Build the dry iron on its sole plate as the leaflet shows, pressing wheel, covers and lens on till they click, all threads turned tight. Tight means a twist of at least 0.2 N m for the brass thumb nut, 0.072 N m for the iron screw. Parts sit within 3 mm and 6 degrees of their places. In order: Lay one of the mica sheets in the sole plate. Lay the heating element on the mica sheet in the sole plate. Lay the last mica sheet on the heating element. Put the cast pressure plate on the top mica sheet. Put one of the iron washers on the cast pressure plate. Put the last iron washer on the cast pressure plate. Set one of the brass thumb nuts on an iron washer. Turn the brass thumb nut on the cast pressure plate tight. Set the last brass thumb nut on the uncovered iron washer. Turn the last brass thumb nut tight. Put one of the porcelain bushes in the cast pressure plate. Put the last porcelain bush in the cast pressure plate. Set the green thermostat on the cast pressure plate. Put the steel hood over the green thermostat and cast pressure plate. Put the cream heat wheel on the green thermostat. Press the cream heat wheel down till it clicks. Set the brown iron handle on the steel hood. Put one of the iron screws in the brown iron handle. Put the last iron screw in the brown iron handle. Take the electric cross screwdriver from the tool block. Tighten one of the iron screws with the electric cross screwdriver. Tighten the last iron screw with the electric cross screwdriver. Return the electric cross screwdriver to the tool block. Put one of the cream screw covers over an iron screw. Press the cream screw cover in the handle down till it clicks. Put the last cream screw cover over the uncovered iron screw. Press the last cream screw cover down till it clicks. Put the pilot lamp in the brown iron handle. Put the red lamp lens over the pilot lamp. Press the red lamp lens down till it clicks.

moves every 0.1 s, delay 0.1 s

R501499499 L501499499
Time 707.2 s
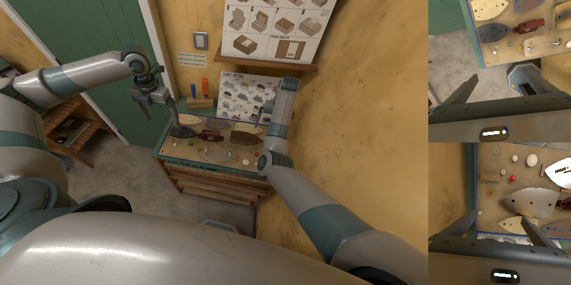C555 R576657382500600500403500524128e553619305 L442621360500600500597500476128e366563324 E514555

B500502500
B501508501
B503516501
R498499499 B504524501
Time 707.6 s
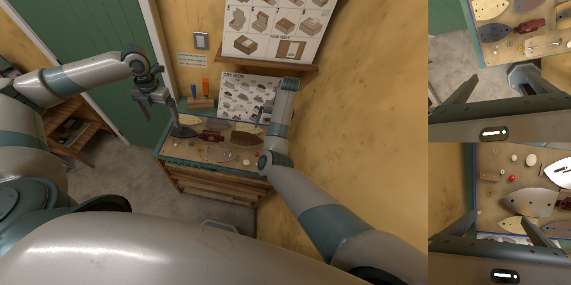C555 R575657382500600500403500524128e553619305 L442621360500600500597500476128e365563325 E514555

L497500500 B505531502
B506539503
B508545504
B508550504
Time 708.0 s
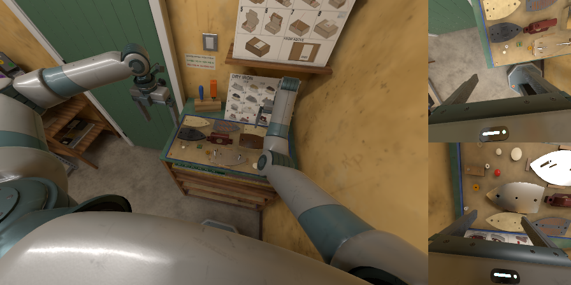C555 R575657382500600500403500524128e555619304 L442621360500600500597500476128e367563324 E514555

B509555504
B509559504
B510562504
B510564505
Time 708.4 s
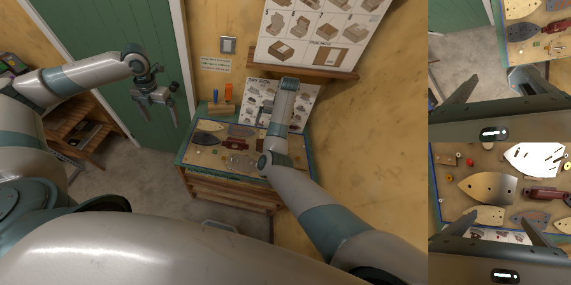C555 R575657382500600500403500524128e556619304 L442621360500600500597500476128e368563323 E514555

B511566505
B511566505
B510565504
B510563504
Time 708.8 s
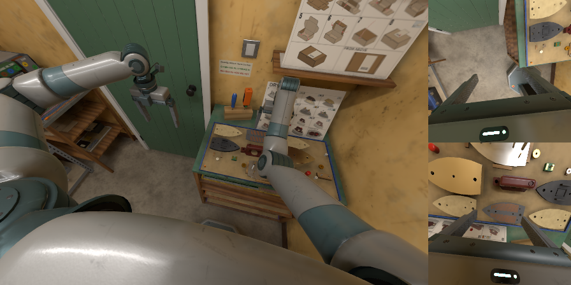C555 R576657382500600499403500524128e557619303 L442621360500600500597500476128e369563323 E514555

B510560504
B509556505
B508551504
B507546503
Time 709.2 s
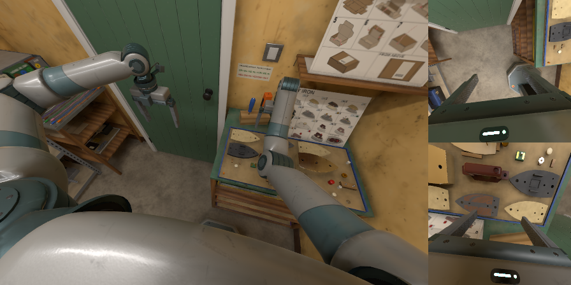C555 R576657382500600499403500524128e557619303 L443621360500600500597500476128e369563323 E514555

B507540503
B506533503
B504526502
B503518501
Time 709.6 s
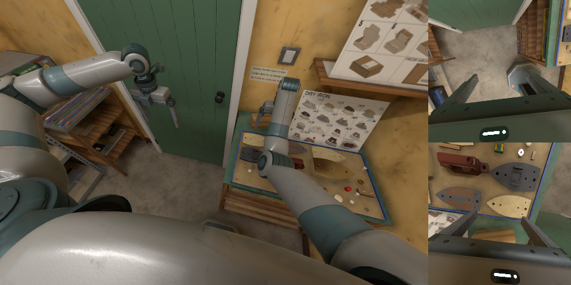C555 R576657382500600499403500524128e556619304 L443621360500600500597500476128e368563324 E514555

B502510500
hold
hold
hold
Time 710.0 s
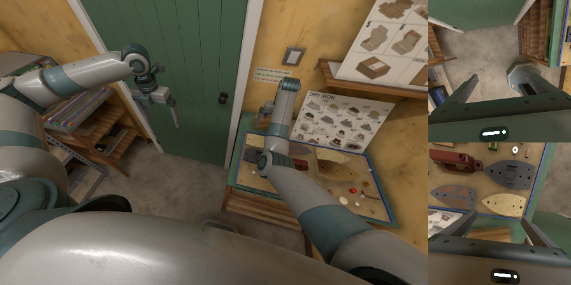C555 R576657382500600499403500524128e554619305 L443621360500600500597500476128e367563325 E514555

hold
hold
R499499499 E499500
E485497
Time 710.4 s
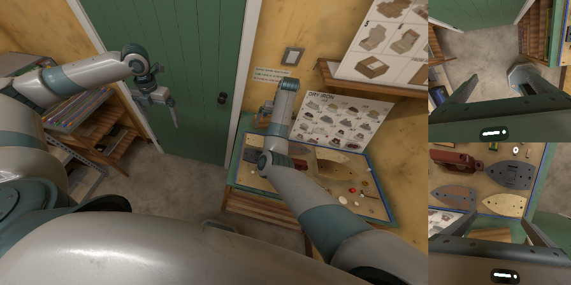C555 R576657382500600500403500524128e553619305 L442621360500600500597500476128e366563324 E514555

E457490
E422483
E391476
E373472
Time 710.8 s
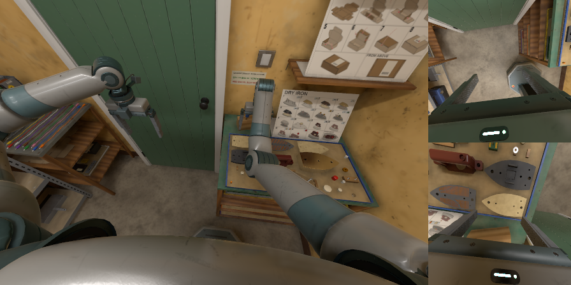C552 R545658393500600500400500505128e538619314 L418621346500600500600500495128e350564296 E503552

R501499499 E370472
E385475
E415481
hold
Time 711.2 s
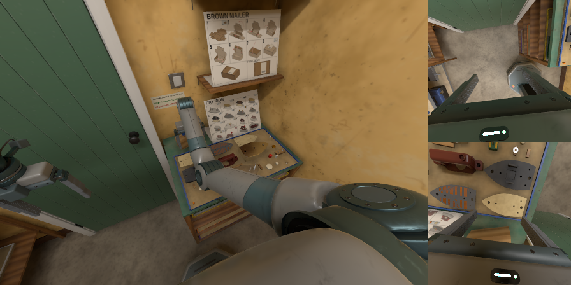C546 R458660393500600500411500454128e492622321 L372624289500600500589500546128e338566212 E473546

hold
hold
hold
hold
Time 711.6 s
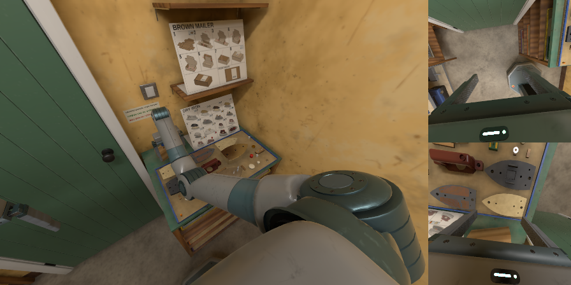C544 R439661387500600500417500444128e482622319 L366624273500600500583500556128e342567193 E466544

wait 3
R500497500
R497494502502498501500
R492489504503496501500e500495506
R488485506505493502500e501494509
R483480508506490502500e502492512
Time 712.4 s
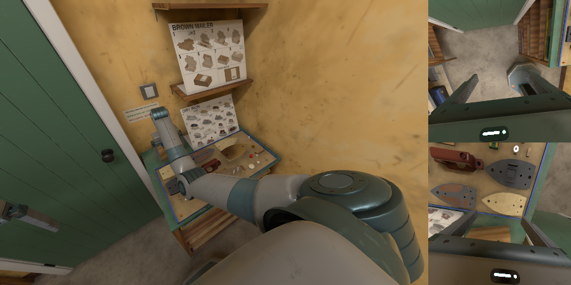C544 R438660388500600501418501442128e481622320 L366624273500600500583500556128e342567193 E466544

R479475508507488503500e502490514
R475471508508486503500e502488516
R472469506509484503500e502487517
R469467505510482503500e503486518
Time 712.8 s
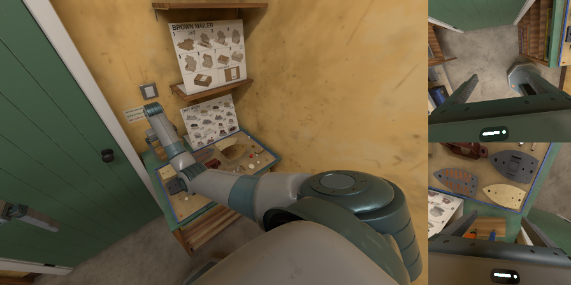C544 R431652391497600509426503433128e482619324 L366624273500600500583500556128e342567193 E466544

R467466502511480503500e504485519
R466467499511478502500e504483520
R466469495510476500500e505481522
R468473491510475499500e505481523
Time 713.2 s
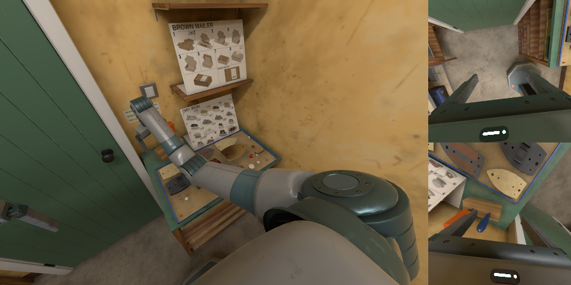C544 R420642392491598520443511419128e484615329 L366624273500600500583500556128e342567193 E466544

R470476489509474498500e507480524
R474478488509473498500e510477528
R480476490508472497500e515472532
R488473493507471497500e520467538
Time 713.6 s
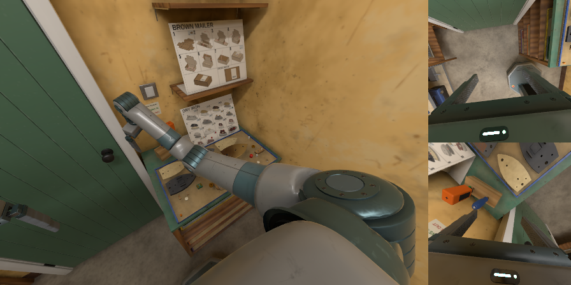C544 R409633389487595527469522408128e486609337 L366624273500600500583500556128e342567193 E466544

R498471494505471496500e525462541
R507473495503471496500e530460542
R515478494501472494500e534457541
R523484493498474493500e534456538
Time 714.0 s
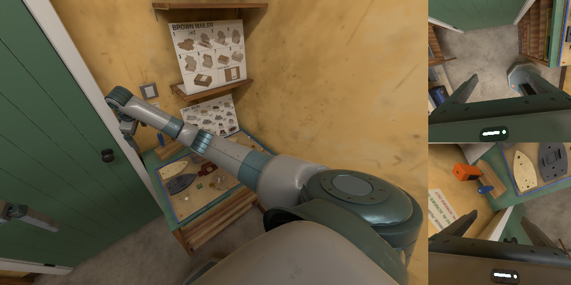C544 R406625387482594530502531405128e494598350 L366624273500600500583500556128e342567193 E466544

R530490492496477492500e535458534
R536495491495479491500e535459530
R540499491494482490500e535463525
R544501491492484490500e534464522
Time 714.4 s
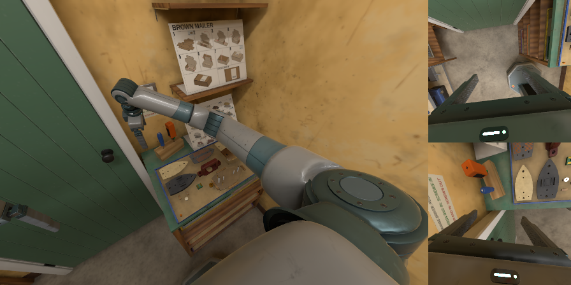C544 R414621384483596523531527409128e506584362 L366624273500600500583500556128e342567192 E466544

R545503491491487491500e533466519
R545503492491489491500e532468516
R543503492491492492500e526474512
R539503492491494493500e523479509
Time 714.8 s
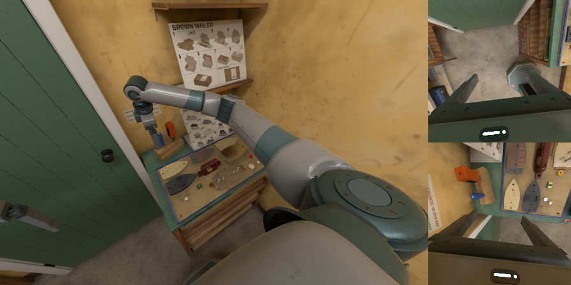C544 R428622381491599513548516414128e518572369 L366624273500600500583500556128e342567192 E466544

R534502492492495494500e521481507
R529501494493496495500e516485505
R524501495494497496500e512487504
R517500496
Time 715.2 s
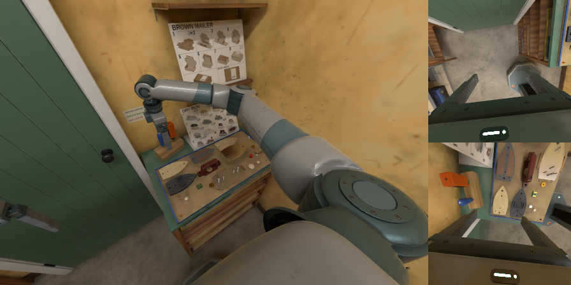C544 R439623379498600504554504416128e526566372 L366624273500600500583500556128e341567192 E466544

R510500497
hold
hold
hold
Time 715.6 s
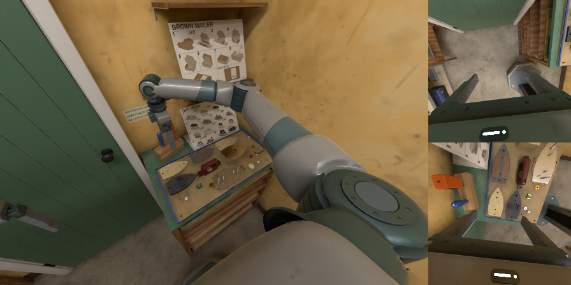C544 R443623378500600500555500417128e529563373 L366624273500600500583500556128e341567192 E466544

hold
R502499500
R503499499
hold
R503499499
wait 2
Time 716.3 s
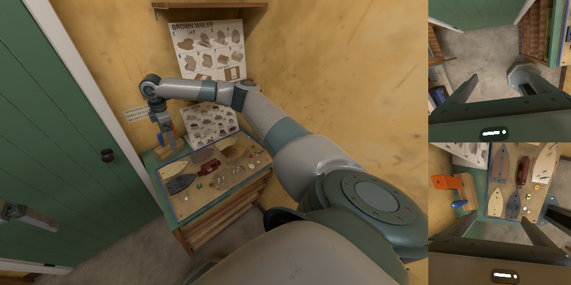C544 R444623378500600500555500417128e529563373 L366624273500600500583500556128e341567192 E466544

hold
R501500500 L502500500
R501505500e497506499 L502505500e500506503
R501513499e497513499 L502512500e500513503
R502521499e497521499 L502521500e500520502
R502525500e497524499 L501525500e500524502
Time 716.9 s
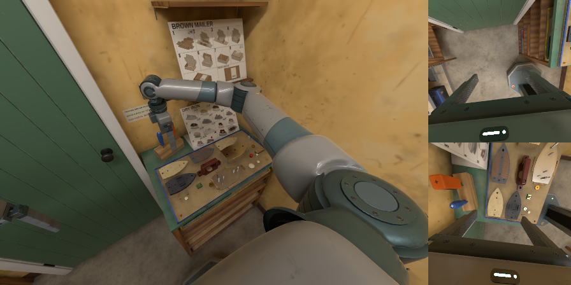C544 R444624378500600500555500417128e529563373 L366625273500600500583500556128e341567192 E466544

R501524500e497524499 L501525499e500524502
R501523500500500500500e497524500 L501523499e500524502
R502524499e497525500 L501523499e500526502
R502524499e497526500 L502524500e500527503
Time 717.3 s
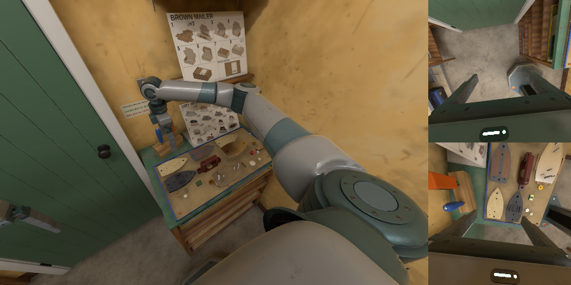C544 R444625378500600500555500417128e529564372 L366626273500600500583500556128e342567192 E466544

R502525499e498527500 L502525500e500527503
R501525500e497527499 L502525500e499527502
R501527500e497529499 L501526500e499528502
R501527500e497530499 L501527499e500530502
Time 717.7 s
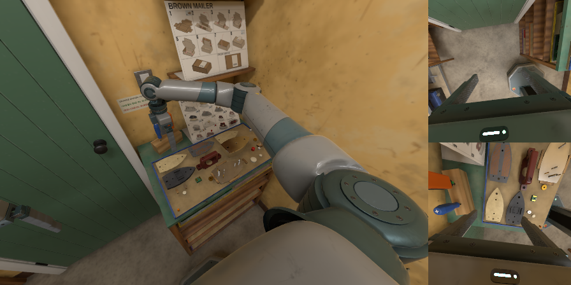C544 R444625378500600500555500417128e529563373 L366626273500600500583500556128e341566192 E466544

R502526499e498528499 L501526499e500528502
R502523499e498525500 L501523499e500525502
R502524499e498525500 L501523500e500526503
R501523500e497525500 L501522500e500526503
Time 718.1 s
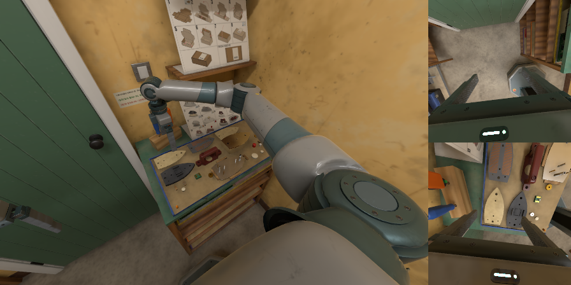C544 R444625378500600500556500417128e529564372 L366626273500600500583500556128e342567192 E466544

R501519500e497523500 L502519500e500525503
R501511500e497516500 L502512500e500517503
hold
hold
